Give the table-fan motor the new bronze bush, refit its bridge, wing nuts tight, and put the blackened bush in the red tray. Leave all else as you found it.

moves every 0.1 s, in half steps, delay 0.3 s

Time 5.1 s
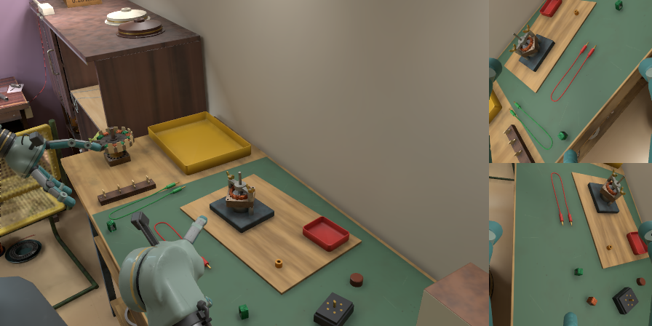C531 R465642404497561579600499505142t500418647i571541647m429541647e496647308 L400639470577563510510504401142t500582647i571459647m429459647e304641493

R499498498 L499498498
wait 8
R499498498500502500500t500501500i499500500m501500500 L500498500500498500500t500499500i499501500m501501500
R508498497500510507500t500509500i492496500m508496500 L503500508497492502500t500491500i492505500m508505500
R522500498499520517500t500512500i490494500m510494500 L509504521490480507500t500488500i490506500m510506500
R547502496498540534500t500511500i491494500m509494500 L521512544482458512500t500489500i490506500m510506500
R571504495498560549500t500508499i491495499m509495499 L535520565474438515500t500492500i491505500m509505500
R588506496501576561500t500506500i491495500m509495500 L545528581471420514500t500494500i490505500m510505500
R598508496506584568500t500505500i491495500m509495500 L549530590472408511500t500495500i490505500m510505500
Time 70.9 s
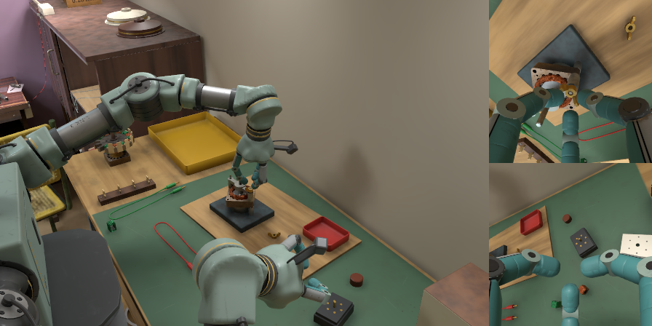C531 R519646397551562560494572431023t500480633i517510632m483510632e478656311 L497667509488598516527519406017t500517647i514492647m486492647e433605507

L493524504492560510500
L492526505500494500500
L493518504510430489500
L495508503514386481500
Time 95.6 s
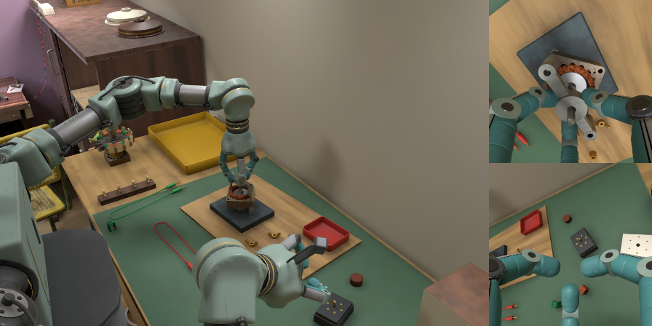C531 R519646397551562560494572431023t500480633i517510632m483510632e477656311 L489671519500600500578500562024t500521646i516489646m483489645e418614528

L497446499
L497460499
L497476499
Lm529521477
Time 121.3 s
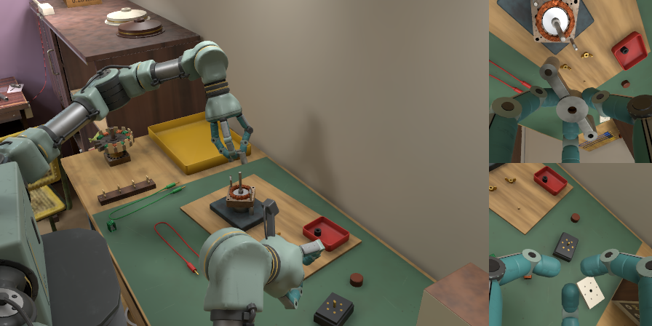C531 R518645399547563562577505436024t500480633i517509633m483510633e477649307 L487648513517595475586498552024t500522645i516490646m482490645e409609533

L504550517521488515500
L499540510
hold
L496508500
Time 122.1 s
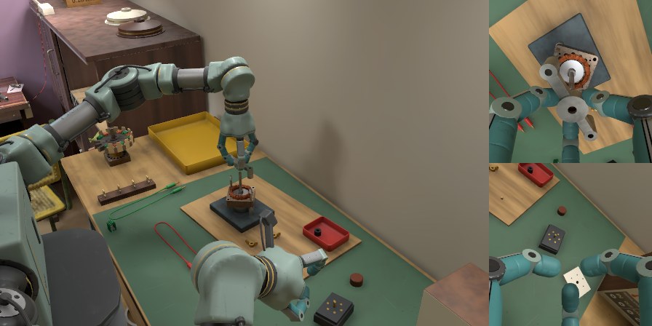C531 R519646397551561560576500435024t500480633i517509633m483510633e475649305 L489659519500600499578501563024t500522645i516490646m482490645e419607525

L497498499
hold
R497498502 L496498500
R496496505 L495498503
hold
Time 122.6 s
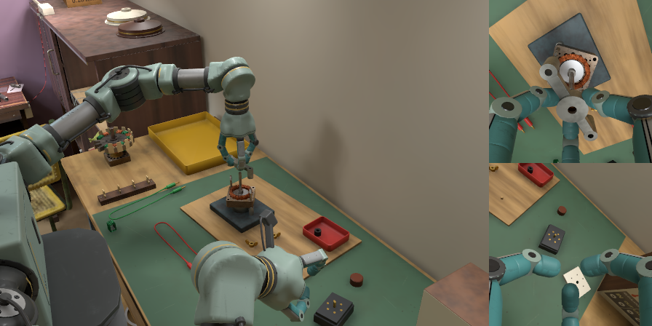C531 R519646397551561560576500435024t500480633i517509633m483510633e475649305 L489659519499600499577501563024t500522645i516490646m482490645e419607525

hold
hold
hold
L496506500
L496514500503500501500
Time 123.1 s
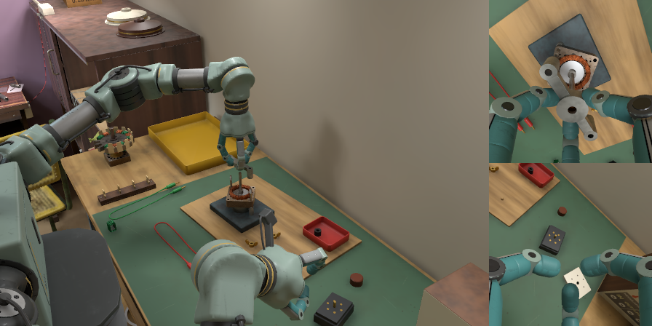C531 R519646397551561560576500435024t500480633i517509633m483510633e475649305 L489659519499600499577501563024t500522645i516490646m482490645e419607525

L496522500
L497522499t499471483m527524478
L497520499500498500500
L497516499
L496512500
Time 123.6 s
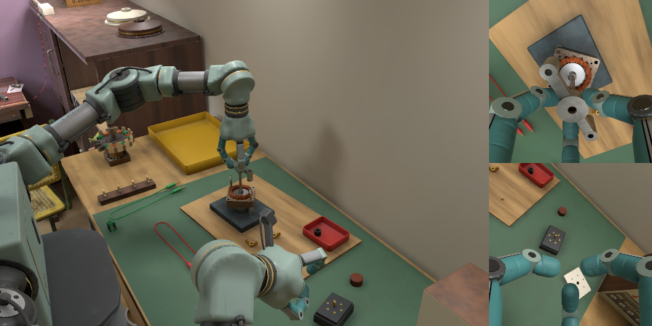C531 R519646397551561560576500435024t500480633i517509633m483510633e475649305 L489662519499600501578500563024t500522645i516490646m482490645e419608525

hold
hold
hold
L497506499
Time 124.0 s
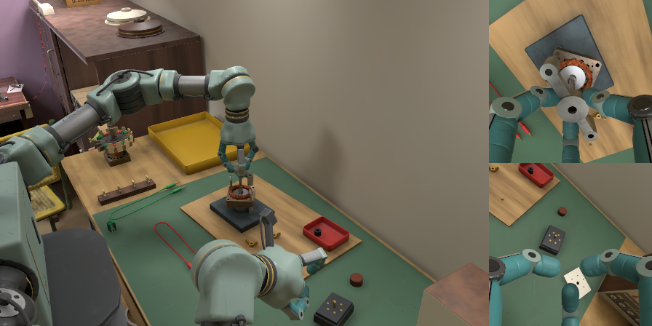C531 R519646397551561560576500435024t500480633i517509633m483510633e475649305 L489665519499600500577500564024t500522645i516491646m482490645e419610526

L497512499501500502500
L497520499
L497522499
L497524499
L496522500498500501500
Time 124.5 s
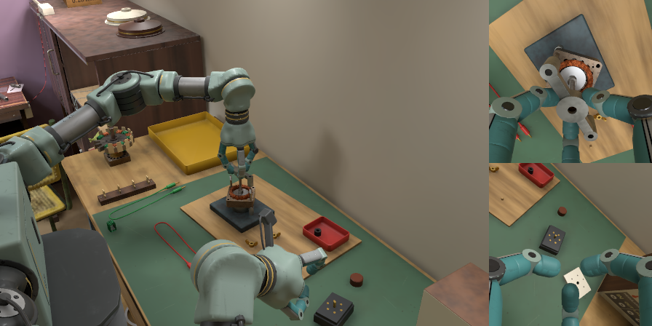C531 R519646397551561560576500435024t500480633i517509633m483510633e475649305 L489666519499600501577500564024t500522645i516491646m482490645e419610526

L496528500
L496532500
L497534499
L497532499
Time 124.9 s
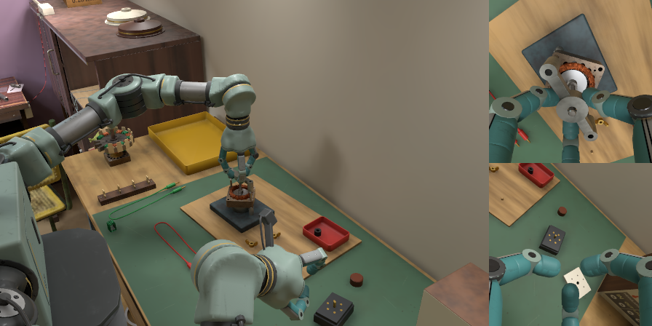C531 R519646397551561560576500435024t500480633i517509633m483510633e475649305 L489670519498600501577501564024t500522645i516491646m482490645e419612526

L497530499
L496524500
hold
L496510500
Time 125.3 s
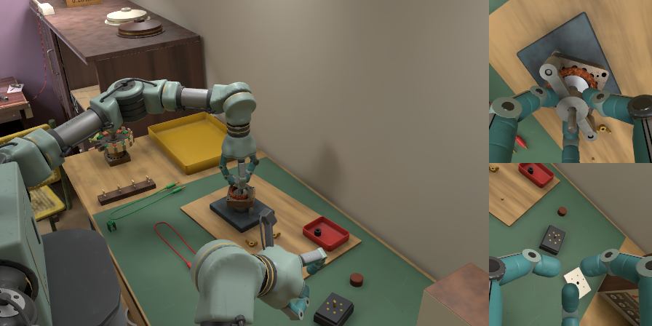C531 R519646397551561560576500435024t500480633i517509633m483510633e475649305 L489676519498600501577501564024t500522645i516491646m482490645e419616527

hold
hold
Lt500484493i487511492m515512491
Lt500501500i499500500m501500500
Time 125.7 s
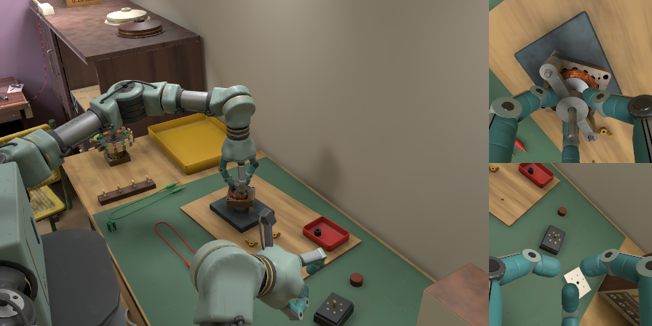C531 R518646397551561560576500435024t500480633i517509633m483510633e475649305 L489677519499600501577501564024t500522645i516491646m482490645e419617528

Lt500502500i501499500m499500500
Lt500502500i502499500m498499500
L498504501t500501500i502499500m498500500
hold
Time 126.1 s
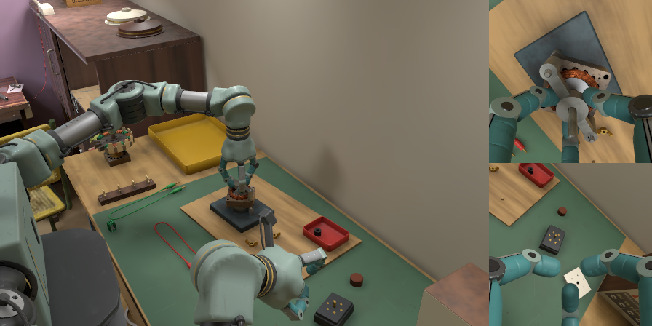C531 R519646397551561560576500435024t500480633i517509633m483510633e475649305 L488677519498600500577501564027t500524645i517490646m482489645e419617528

L497492499m499500500
L497482499
L498474501501500497500
L498468501
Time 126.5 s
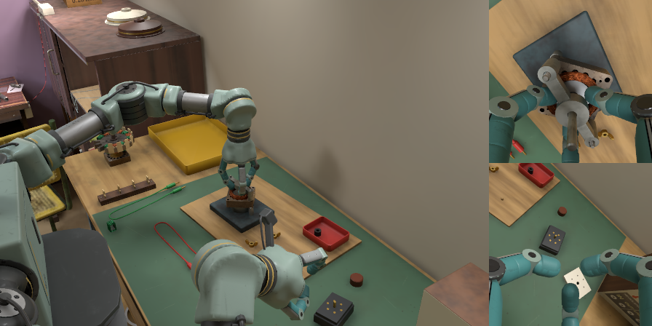C531 R519646397551561560576500435024t500480633i517509633m483510633e475649305 L488678519498600500577501564031t500525645i519489646m480488646e419618528

L498466501
L498466501499500498500
L499472498499500498500t500498500i501500500m499500500
Lt500500501i504498500m498499500
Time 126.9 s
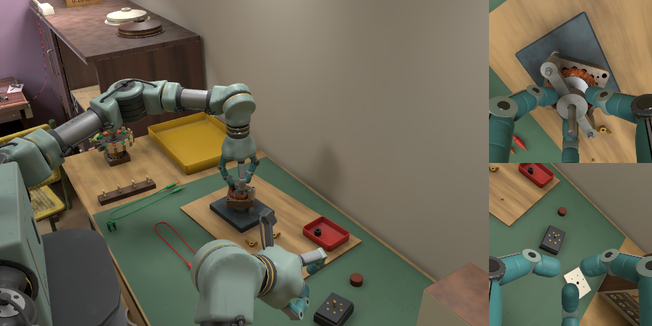C531 R519646397551561560576500435024t500480633i517509633m483510633e475649305 L489675519499600501577501564032t500525645i519488646m479488646e419616527

L497490499t500501501m498499501
Lt500503501i504498500m498499501
hold
Lm499499500
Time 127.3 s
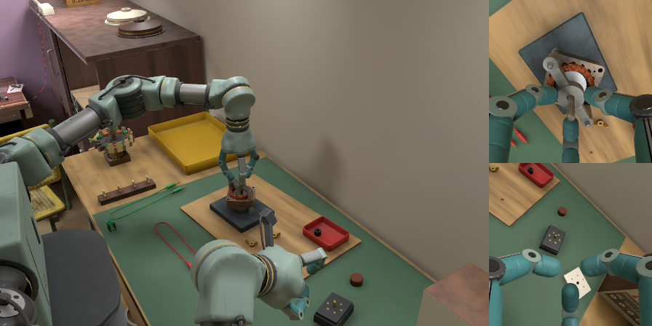C531 R519646397551561560576500435024t500480633i517509633m483510633e475649305 L489671519499600500577500564033t500525646i521488646m478488646e419614527

Lt500496500i497502500m504502500
Lt500490500i491505500
Lt500493500i494504500
Lt500490496i487508494m513508494
Lt500498500i498501500m503501500
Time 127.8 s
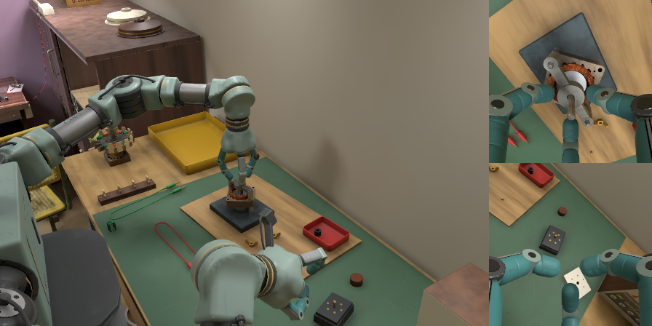C531 R519646397551561560576500435024t500480633i517509633m483510633e475649305 L489671519499600500577500564037t500527646i523486646m477487646e419613527

Lt500499501i499501501m503501501
Lt500494498i492504497m508504497
Lt500478487i473515480m526515481
Lt500495498i494503497m506504497
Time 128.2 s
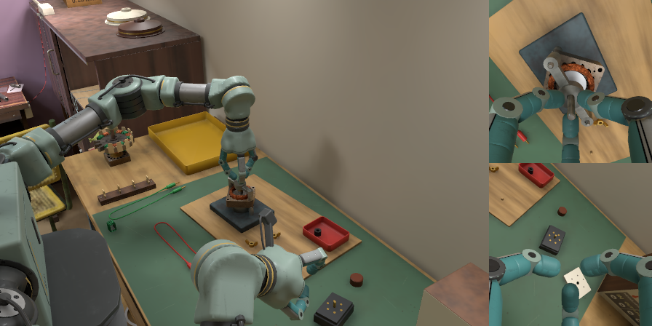C531 R519646397551561560576500435024t500480633i517509633m483510633e475649305 L489671519499600500577500564014t500516644i513493644m487492644e419613527

Lt500507504i508496505m493496505
Lt500509505i510494506m491495506
Lt500508504i510495505m491495505
Lt500502501i503498501m497499501
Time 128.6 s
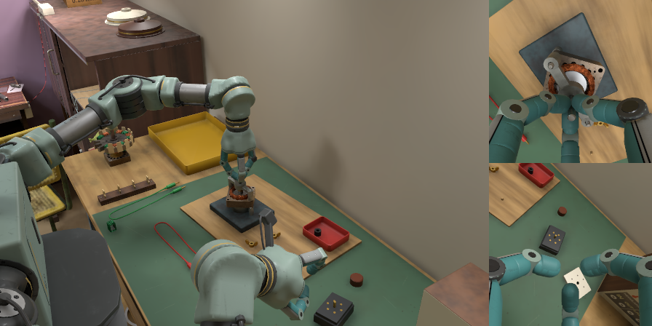C531 R519646397551561560576500435024t500480633i517509633m483510633e475649305 L489671519499600500577500564002t500510643i507496642m492495642e419614527

Lm500500499
L497498499t500498499i498501499m502501499
L497502499
L497508499
